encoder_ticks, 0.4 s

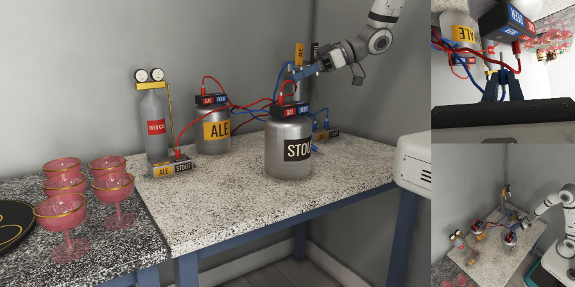R joints -3 20 139 -72 -57 26, 486 200 284, 40 82 -42, -88 46 7, 15. Torso joints 550. Camera -240 733 375, 89 -34 -31, -37 -93 -4
2013,2278,3634,1233,1403,2339,15,550

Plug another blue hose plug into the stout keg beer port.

2033,2327,3614,1184,1356,2264,0,550
